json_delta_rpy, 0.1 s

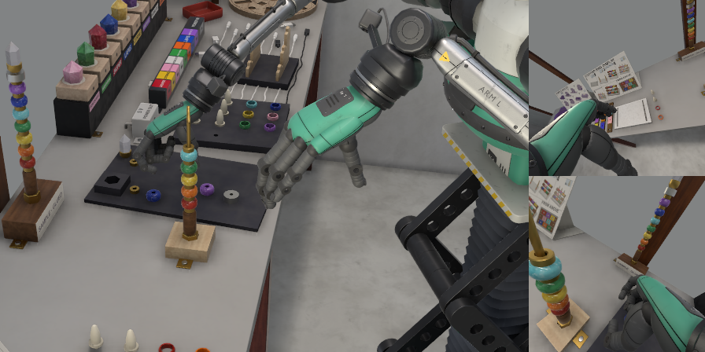R 548 -221 897, 4 34 -94, 99 -11 0, 24, tips 17 20 106, 16 74 108, 6 43 74, -10 40 65, -22 39 59. L 432 250 1174, 0 0 -100, -100 0 0, 96, tips 15 12 123, 21 -106 124, 4 -106 125, -13 -107 122, -28 -104 102. Base. Camera 712 1075 1751, -21 -81 -55, -97 23 4

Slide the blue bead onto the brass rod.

{"right": {"position": {"x": 4.1, "y": -11.3, "z": -15.9}, "rotation": {"roll": -0.4, "pitch": -0.3, "yaw": -0.6}}}
